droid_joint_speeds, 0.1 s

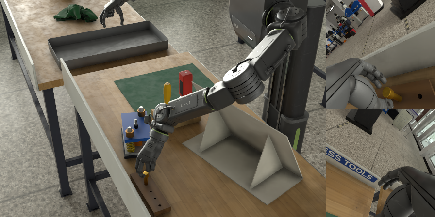R joints 97 82 -101 100 72 -52 31, 525 -446 294, 0 0 -100, 99 -10 0, 64, tips 13 1 105, 20 77 105, 5 78 106, -8 34 55, -18 33 50. L joints 77 39 -116 82 37 -59 110, 590 277 78, 3 2 -100, -81 -58 -3, 29, tips 12 -18 105, 20 -60 106, 6 -60 105, -8 -33 56, -17 -33 50. Torso joints 898. Base. Camera 873 1370 1093, -25 -79 -56, -95 31 -1

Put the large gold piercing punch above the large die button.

[0.00, 0.00, 0.00, 0.00, 0.00, 0.00, 0.00, 0.20, 0.000, 0.000, 0.000, 0.000, 0.000, 0.000, 0.000, 0.000, 0.000, 0.000, 0.000, 0.000, 0.000, 0.000, 0.000, 0.01, -0.05, -0.09, -0.05, 0.01, 0.05, 0.06, 0.64, 0.000, 0.000, 0.000, 0.000, 0.000, 0.000, 0.000, 0.000, 0.000, 0.000, 0.000, 0.000, 0.000, 0.000, 0.000, -0.001, 0.000, 0.000, 0.00]
